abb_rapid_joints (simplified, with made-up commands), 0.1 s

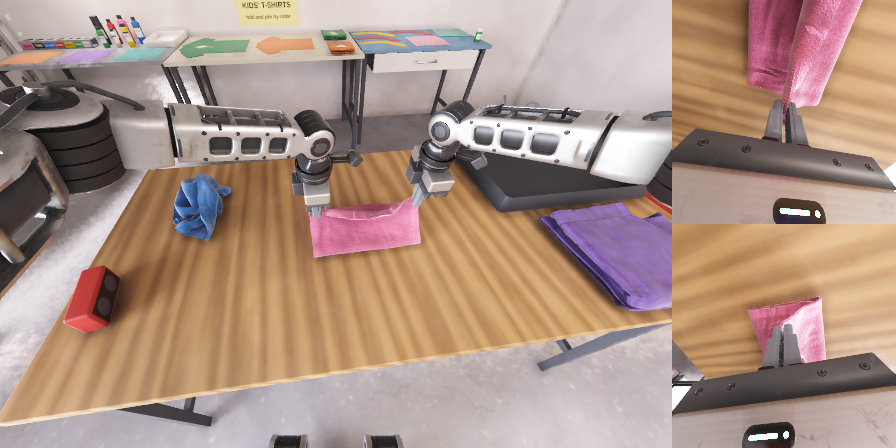R joints 87 32 -103 73 87 -68 -56, 569 -196 109, 15 2 -99, -98 -15 -15, 2. L joints 89 13 -106 73 84 -71 -18, 532 46 108, 16 3 -99, -97 -15 -16, 6. Torso joints 449. Base. Head 0 48. Camera 119 0 520, 67 0 -74, 0 -100 0
T_ROB_R: MoveAbsJ [87.4,32.3,-103.1,72.7,86.8,-68.3,-56.4], v10, fine, tool0;
T_ROB_R: g_MoveTo 2.5;
T_ROB_L: MoveAbsJ [88.9,12.9,-106.1,73.5,84.3,-71.3,-18.1], v10, fine, tool0;
T_ROB_L: g_MoveTo 6.2;
Set_torso [449.0];
Set_base [0.0,0.0,0.0];
Set_head [0.1,48.0];

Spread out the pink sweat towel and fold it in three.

T_ROB_R: MoveAbsJ [86.6,30.1,-103.6,68.3,87.4,-66.3,-58.0], v200, fine, tool0;
T_ROB_L: MoveAbsJ [88.1,11.7,-106.9,69.7,84.1,-69.4,-20.8], v200, fine, tool0;
T_ROB_L: g_MoveTo 7.6;
Set_torso [447.0];
